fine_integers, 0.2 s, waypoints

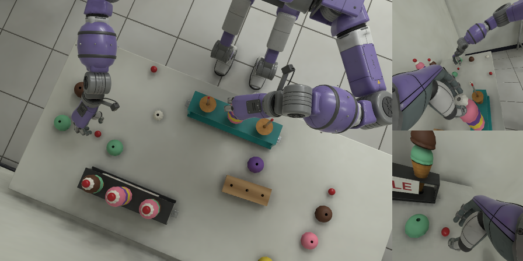R 628 -392 811, 9 15 -99, 86 -51 0, 36, tips 15 21 124, 24 72 125, 6 72 125, -10 40 66. L 427 45 1070, -15 -9 -98, -50 87 0, 27, tips 16 -25 124, 24 -66 125, 6 -68 125, -10 -42 57. Base. Camera 695 16 2256, -12 -5 -99, -37 93 0
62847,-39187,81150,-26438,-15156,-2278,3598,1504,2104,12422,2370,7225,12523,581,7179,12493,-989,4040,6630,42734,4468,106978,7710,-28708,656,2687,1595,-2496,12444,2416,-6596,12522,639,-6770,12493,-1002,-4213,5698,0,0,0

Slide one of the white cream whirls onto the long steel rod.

62881,-39178,81194,-26439,-15159,-2281,3613,1515,2136,12429,2368,7275,12532,582,7111,12451,-988,4042,6656,42919,4542,104978,7715,-28710,659,1243,1638,-3278,12302,2345,-6106,12433,617,-6576,12530,-1000,-4216,5690,38,41,1
